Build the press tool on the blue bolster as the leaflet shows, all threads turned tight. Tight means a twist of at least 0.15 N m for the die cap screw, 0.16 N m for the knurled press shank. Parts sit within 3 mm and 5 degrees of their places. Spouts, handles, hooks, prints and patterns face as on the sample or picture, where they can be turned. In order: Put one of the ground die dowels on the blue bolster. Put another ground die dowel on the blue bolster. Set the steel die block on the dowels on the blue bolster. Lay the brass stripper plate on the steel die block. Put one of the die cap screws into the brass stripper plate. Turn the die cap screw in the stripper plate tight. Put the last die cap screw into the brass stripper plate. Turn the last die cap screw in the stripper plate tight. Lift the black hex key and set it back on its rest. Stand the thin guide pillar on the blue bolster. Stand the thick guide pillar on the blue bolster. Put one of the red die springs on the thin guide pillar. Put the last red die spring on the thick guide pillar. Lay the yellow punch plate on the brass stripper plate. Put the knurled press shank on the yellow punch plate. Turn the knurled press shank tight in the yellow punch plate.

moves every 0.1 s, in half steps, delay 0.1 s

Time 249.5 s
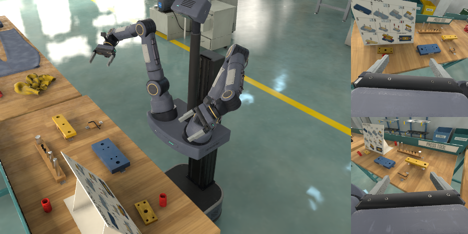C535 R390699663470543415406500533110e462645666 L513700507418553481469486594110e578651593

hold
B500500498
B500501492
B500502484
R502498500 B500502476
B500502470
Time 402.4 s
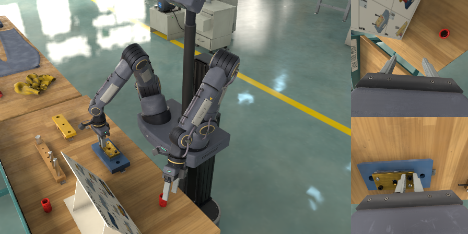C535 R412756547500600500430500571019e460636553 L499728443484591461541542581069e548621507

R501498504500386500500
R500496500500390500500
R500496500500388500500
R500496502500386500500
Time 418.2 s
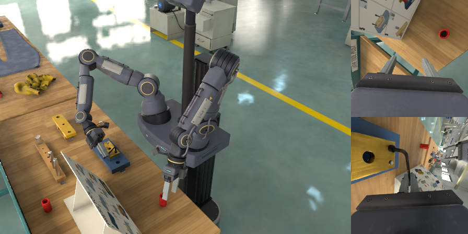C535 R424748517557546432544413479005e391671617 L499728443484591461541542581069e548621507

R502488501
R502484501
R502486501
R502490501
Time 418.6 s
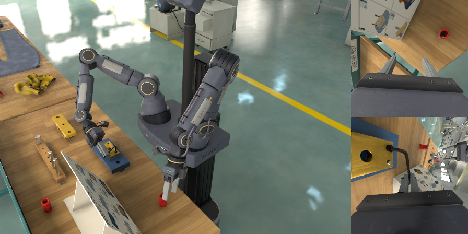C535 R424746517557546432545413479005e391669617 L499728443484591461541542581069e548621507

hold
hold
hold
R499476502500498500500
R492454508500496500500
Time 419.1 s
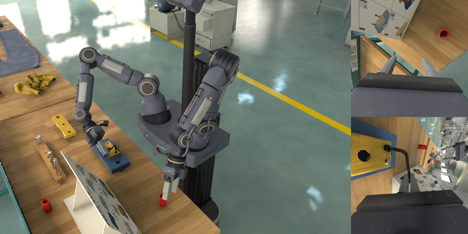C535 R424745517557546432544413479005e392669617 L499728443484591461541542581069e548621507

R464458529500494502500
R436480549500494500500
R420498559500492500500
R429510554498492500500
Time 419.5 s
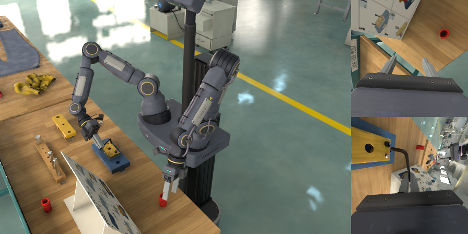C535 R417738522559546434546413480005e395662621 L499728443484591461541542581069e548621507

R459524535
R485534516500496500500
R500530502
R502520500
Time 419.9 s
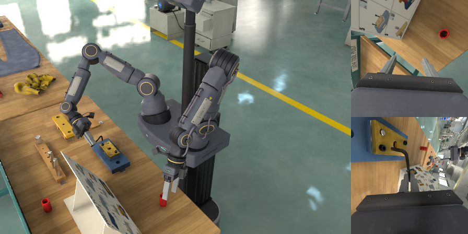C535 R407742530562545436546413483005e394666623 L499728443484591461541542581069e548621507

hold
R502502501
hold
hold
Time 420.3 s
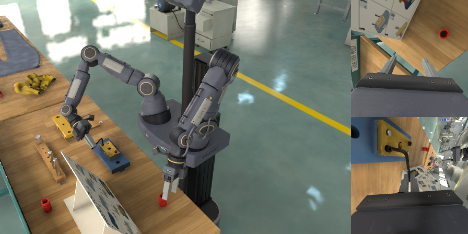C535 R407745530562546437547413483005e393668623 L499728443484591461541542581069e548621507

R502502500500502500500
R500504498
R500506500498502500500
R500506500
R502506501
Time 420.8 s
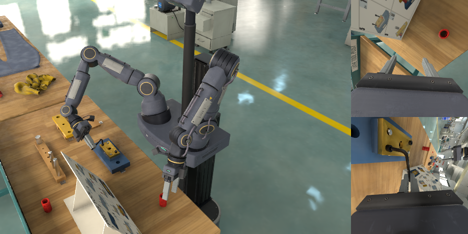C535 R407746530562546436546413483005e393669623 L499728443484591461541542581069e548621507

R502506501
R502506501500500502500
hold
hold
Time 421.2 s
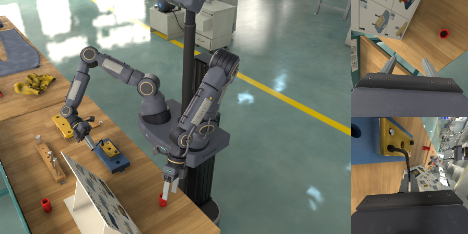C535 R407748530561546436547413483005e392670623 L499728443484591461541542581069e548621507

hold
R493498506500514500500
R483498508500530500500
R478498512500538500500e517496553
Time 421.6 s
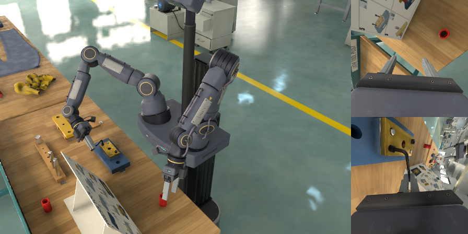C535 R405748530557546431546413480005e393670624 L499728443484591461541542581069e548621507

R479498513500538500500
R479498515502540500500
R479498515502538500500
R483498514502532500500
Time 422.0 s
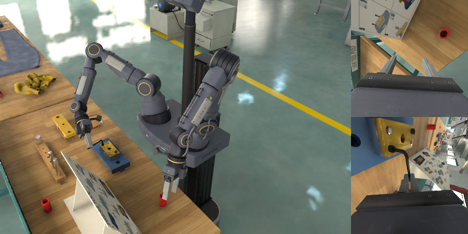C535 R401748532536546418539413469005e396669635 L499728443484591461541542581069e548621507

R487498514502524500500
R492498510501514498500
hold
hold
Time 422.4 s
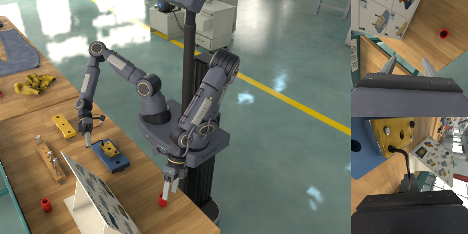C535 R399748534525545414534413464005e399670642 L499728443484591461541542581069e548621507

R502498500502492500500
R507498496502484500500
R507498496502486500500
R504498501
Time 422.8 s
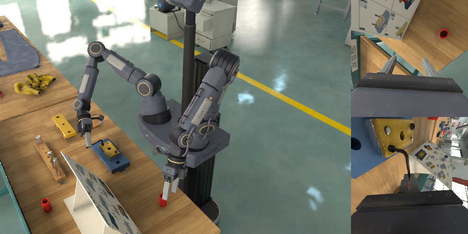C535 R400748533531546417536413466005e398669639 L499728443484591461541542581069e548621507

R502492501
R500488502
R502486501
R502486501
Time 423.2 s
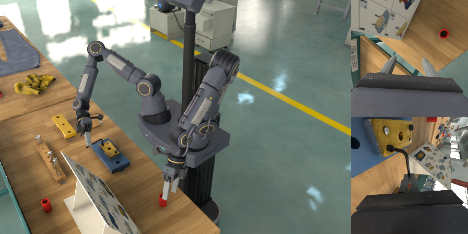C535 R400747533532546417537413466005e398668638 L499728443484591461541542581069e548621507

R502490500
hold
hold
R502498501
R502496501
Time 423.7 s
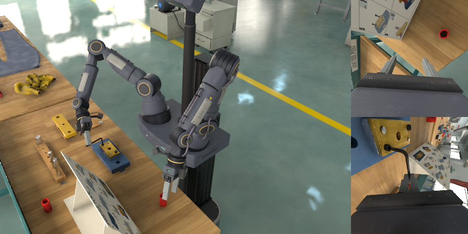C535 R400745533532546417537413466005e399666638 L499728443484591461541542581069e548621507

R502484501499496506500
R501472504499492515500
R502464508501486522500
R502462516501482529500
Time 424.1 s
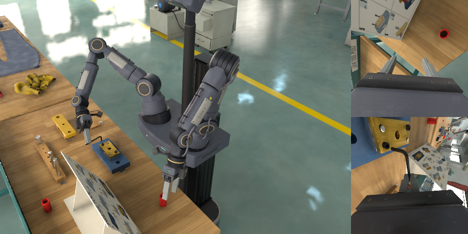C535 R400742534532548418544416467005e400663638 L499728443484591461541542581069e548621507

R501472531502478533500
R499488548502478534500
R500498558502478534500
R499502562502480533500
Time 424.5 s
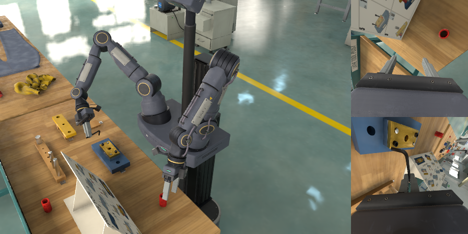C535 R400737541531557424566430475005e407654639 L499728443484591461541542581069e548621507

R499502562502478534500
R498502560502478534500
R498506558502478533500
R498508560502478533500
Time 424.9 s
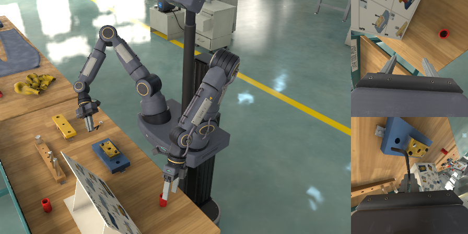C535 R399738553527565429585449485005e415648643 L499728443484591461541542581069e548621507

R498510560502480533500
R498512558502480534500
R498516558502478534500
R497518556502478534500
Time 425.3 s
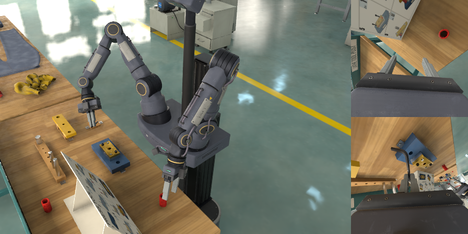C535 R399740564522571434595468497005e422644647 L499728443484591461541542581069e548621507

R497522554502480533500
R496524552502480534500
R497528554502478534500
R498528552502478534500
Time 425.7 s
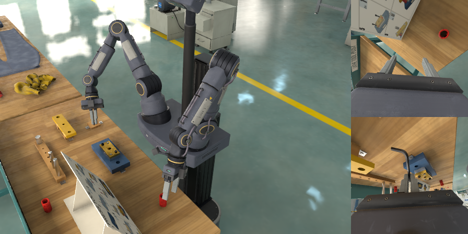C535 R397746577512577438599495514005e428643651 L499728443484591461541542581069e548621507

R496528552502480533500
R496530550502480533500
R496530550502480534500
R496530550502480534500
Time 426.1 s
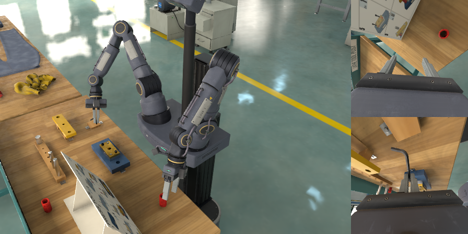C535 R396752588503580440594519529005e432646658 L499728443484591461541542581069e548621507

R497532546502480533500
R497536538502478533500
R498540525502480533500
R498540511503484528500
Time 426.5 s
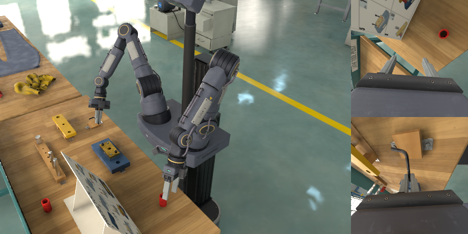C535 R396758596493580441583537542005e437653667 L499728443484591461541542581069e548621507

R499536502503488522500
R500528500501492514500
R502520500
R502516501500498502510
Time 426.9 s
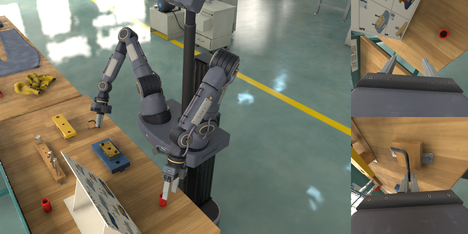C535 R395767597486579441571550550005e436661672 L499728443484591461541542581069e548621507

R500508502500498500508
R500502502500500500500
hold
hold
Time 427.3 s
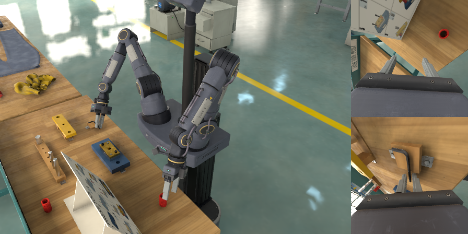C535 R395768597486579440570550550014e435663673 L499728443484591461541542581069e548621507

hold
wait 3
R504482509
R505462513503504497523
R497442497509508496500
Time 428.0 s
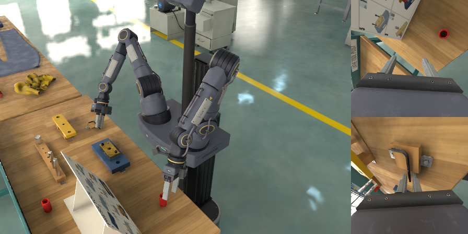C535 R395768598486579441571550550013e436662673 L499728443484591461541542581069e548621507

R486438468515512492500
R475450440516514490500
R468468421516514490500e442440397
R465476416515514492500e441460403
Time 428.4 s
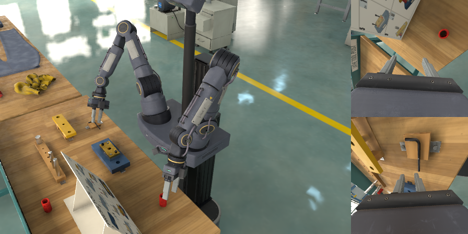C535 R393757595486584448576543549026e434645659 L499728443484591461541542581069e548621507

R466478420515514492500e451472411
R465476418515514492500e455482418
R464476412515514492500e456490420
R463474406517514492500e455496416
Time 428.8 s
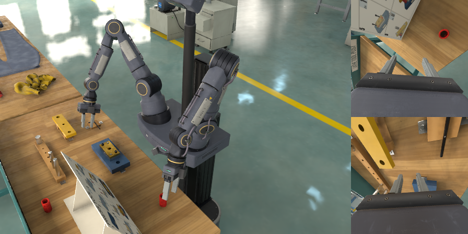C535 R385751576487591460584532545035e423639640 L499728443484591461541542581069e548621507

R465474406517516492500e455504418
R465474406517516492500e456512422
R465474408517516492500
R465474408517516492500
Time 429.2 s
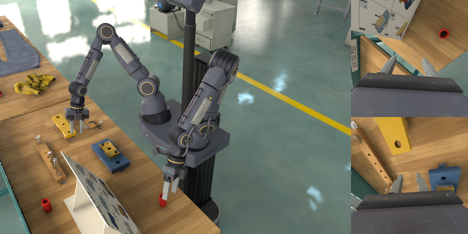C535 R377747559489595471589523539035e414639623 L499728443484591461541542581069e548621507

R465474408517514492500
R465474408516514490500
R464476410517516492500
R465476416517514492500
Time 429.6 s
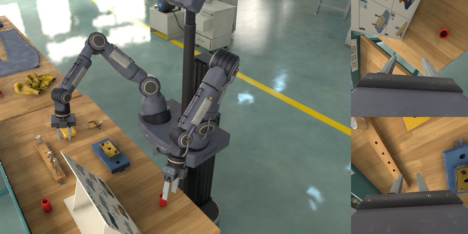C535 R368741537494599486595510530035e405646605 L499728443484591461541542581069e548621507

R468476421515512492500
R476480436511510495500
R483486455508508498500
R488490470506506499500
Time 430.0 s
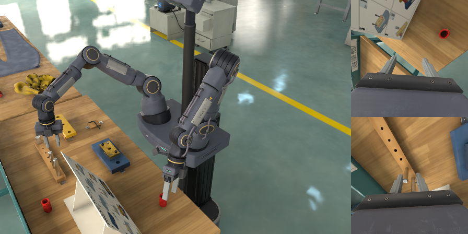C535 R362737520499600497597502522035e401655586 L499728443484591461541542581069e548621507

R492492483
R495496489502502500500
R497498497500502500500
hold
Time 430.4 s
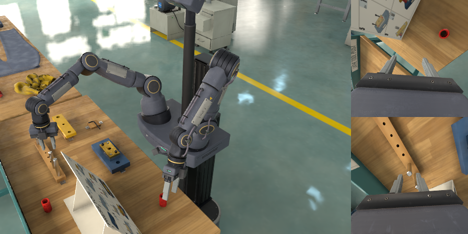C535 R359735515500600500598500519035e401659580 L499728443484591461541542581069e548621507

hold
hold
R502518501
R502540501
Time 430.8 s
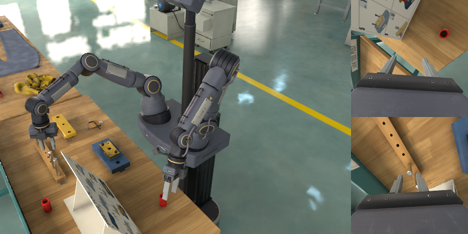C535 R359736515500600500598500519035e400659579 L499728443484591461541542581069e548621507

R503548503
R501540504
R502530501
R502518501
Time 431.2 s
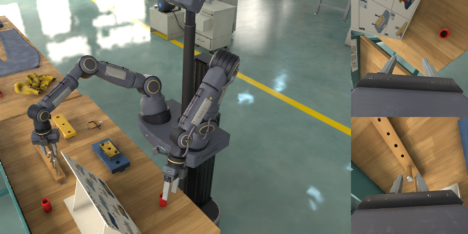C535 R359744515500600500598500519035e399662579 L499728443484591461541542581069e548621507

R502508501
R500502502
hold
R502498501500500500465
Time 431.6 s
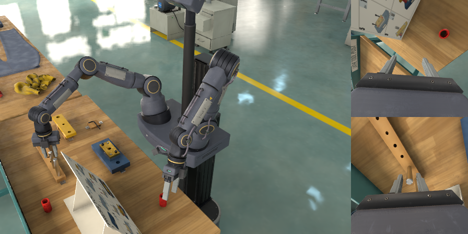C535 R359747515500600500598500519035e398663579 L499728443484591461541542581069e548621507

R502498501
hold
hold
hold
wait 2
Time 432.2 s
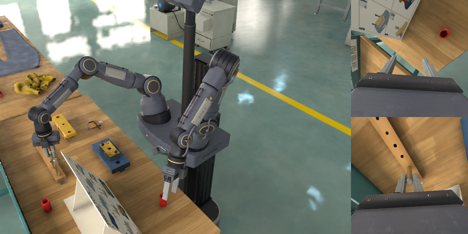C535 R359747515500600500598500519017e399663578 L499728443484591461541542581069e548621507

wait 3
R502476501
R503454503e504486509
R513432511498508500500
R529428526500518500500
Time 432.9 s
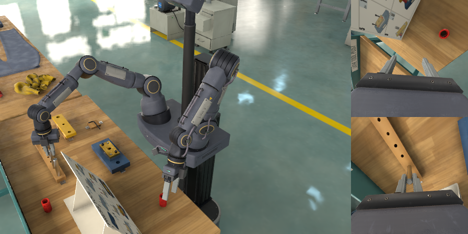C535 R360743515500600500598500519016e399662579 L499728443484591461541542581069e548621507

R552446543500520500500
R571472561500520500500
R577488572500520500500
R582488573500520498500
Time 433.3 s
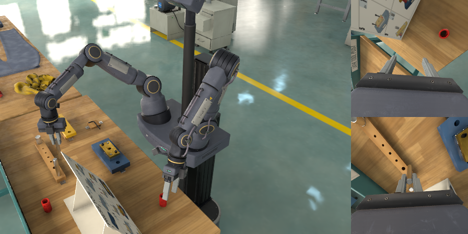C535 R367733521500600500600500508016e405649589 L499728443484591461541542581069e548621507

R581488571501520498500
R579490569502518500500
R579490571500518500500
R579488571500520500500
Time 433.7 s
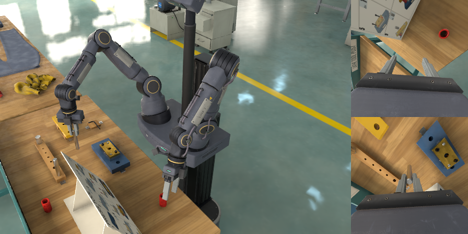C535 R386731538500600500600500491016e415636602 L499728443484591461541542581069e548621507

R579488571500520500500
R578492567502520500500
R565508556501518498500
R549524541500516498500
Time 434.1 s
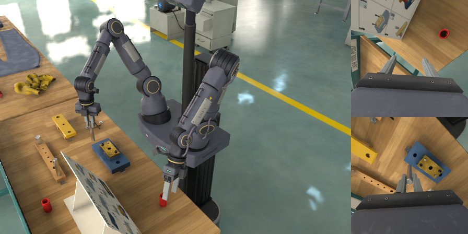C535 R402729553499600500597501477016e428628613 L499728443484591461541542581069e548621507

R527534524500512500500
R508532508500508500500
R502524500
R500514500500502500500
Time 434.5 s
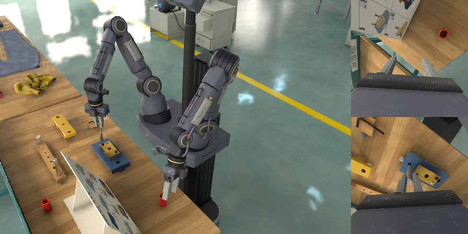C535 R409735558500600500595500469016e430627614 L499728443484591461541542581069e548621507

hold
R502500501
hold
hold
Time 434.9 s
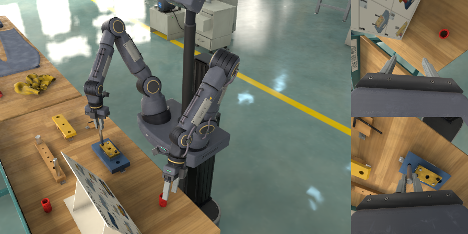C535 R409738558500600500594500467016e428627613 L499728443484591461541542581069e548621507

R500508502e487508499
R500516502
R502518501502500500500
R502514501
R500514500
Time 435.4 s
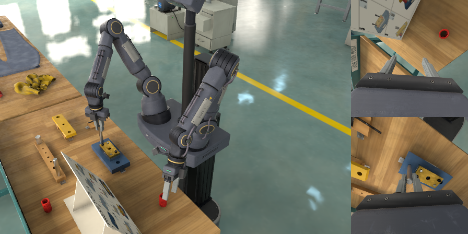C535 R409741558500600501594500467016e426629612 L499728443484591461541542581069e548621507

R502518501
R502524501
R500532502
R501530504
